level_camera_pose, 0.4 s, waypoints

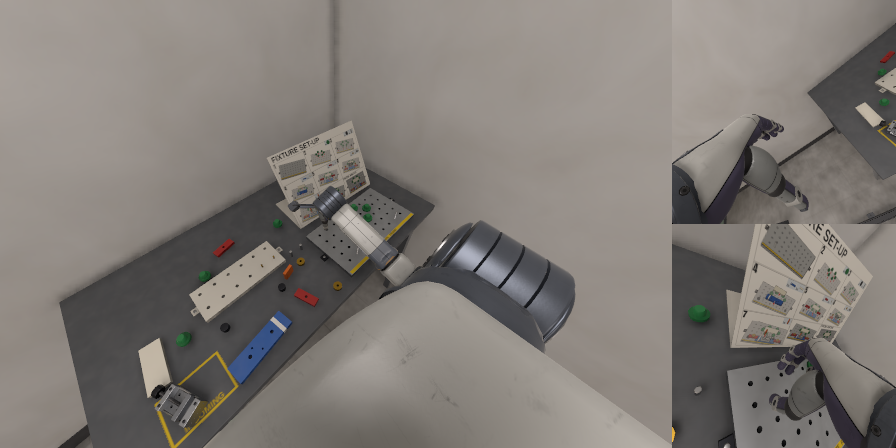R -39 620 531, -1 100 0, -5 0 100, 38, tips 15 20 124, 24 73 125, 6 74 125, -10 40 66, -21 39 60. L -561 237 -238, 0 100 0, 71 0 -71, 96, tips 15 12 123, 21 -106 124, 4 -106 125, -13 -107 122, -28 -104 102. Base. Head -45 50. Camera 722, 0 77 64, 100 0 0
R490655383499600500495500600038t500500500i500500500m500500500r500500500l500500500 L360559191500600500571500429096t500500500i500500500m500500500r500500500l500500500 B500500500 E500500

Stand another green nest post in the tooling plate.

R451656387499600500534500594038 E501500
